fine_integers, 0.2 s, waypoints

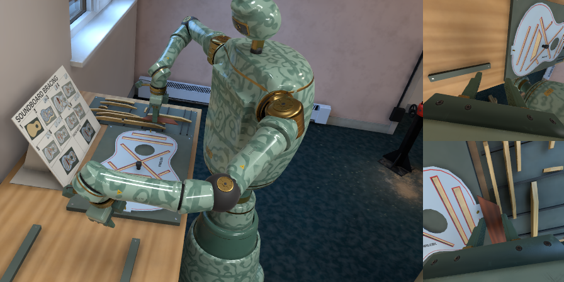R 250 -368 75, 0 -2 -100, -39 -92 2, 35. L 519 264 169, -29 -36 -89, -54 -70 46, 50. Base. Camera 647 1027 940, -37 -75 -55, -93 34 15
25035,-36752,7466,30542,-6265,12,3496,51874,26394,16897,25359,-8722,-2284,5029,0,0,0

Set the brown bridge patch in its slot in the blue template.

28575,-31292,7527,30604,-6272,22,10,51881,26426,16886,25346,-8717,-2281,5029,11,-8,3
